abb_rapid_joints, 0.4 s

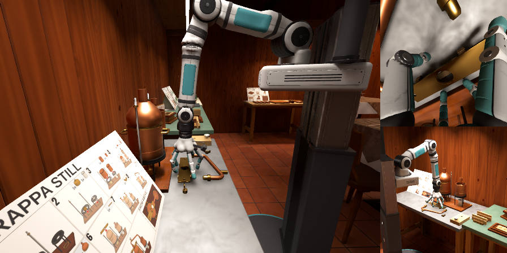R joints -21 66 107 2 6 0, 461 159 27, 2 1 -100, 94 34 2, 92, tips 0 -55 147, 111 -36 131, 32 44 147, -32 44 147, -113 -36 129. Torso joints 842. Base. Camera 189 844 425, 33 -91 -26, -94 -34 -2
MoveAbsJ [-21.4,66.2,107.1,1.5,5.5,-0.2], vmax, fine, tool0;
g_MoveTo 92.4;
Set_thumb [0.0,-54.6,146.8];
Set_index [111.1,-36.1,130.8];
Set_middle [31.8,43.6,146.6];
Set_ring [-31.8,43.8,146.8];
Set_little [-112.5,-36.2,129.5];
Set_torso [842.5];
Set_base [0.0,0.0,0.0];

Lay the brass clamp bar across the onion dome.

MoveAbsJ [-21.4,66.9,106.5,1.6,5.2,-0.3], vmax, fine, tool0;
g_MoveTo 77.7;
Set_thumb [0.0,-46.3,146.8];
Set_index [113.2,-37.1,128.7];
Set_middle [27.1,37.3,146.6];
Set_ring [-27.2,37.5,146.8];
Set_little [-113.0,-36.7,128.5];
Set_base [0.0,0.2,0.0];
